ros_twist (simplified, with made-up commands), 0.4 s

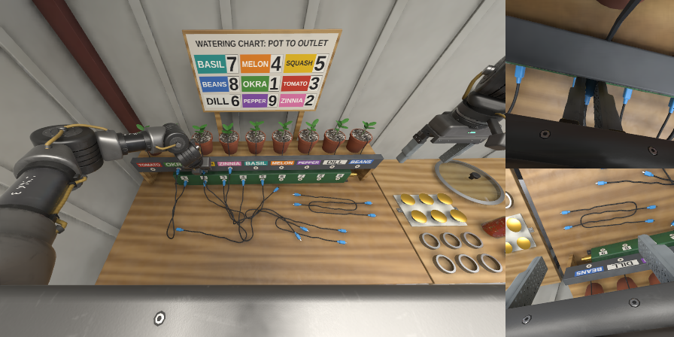R 429 -465 441, 0 0 -100, -1 100 0, 110. L 615 234 145, 37 1 -93, 2 -100 0, 12. Base. Head 0 52. Camera 125 0 782, 62 0 -79, 0 -100 0

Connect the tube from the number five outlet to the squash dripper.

right_twist: {linear: {x: 0.000, y: 0.000, z: 0.000}, angular: {x: 0.00, y: 0.00, z: 0.00}}
right_gripper: {position: 0.110}
left_twist: {linear: {x: 0.000, y: 0.000, z: 0.000}, angular: {x: 0.00, y: 0.00, z: 0.00}}
left_gripper: {position: 0.027}
cmd_vel: {linear: {x: 0.000, y: 0.000}, angular: {z: 0.000}}
head: {pan: 0.00, tilt: 0.00}
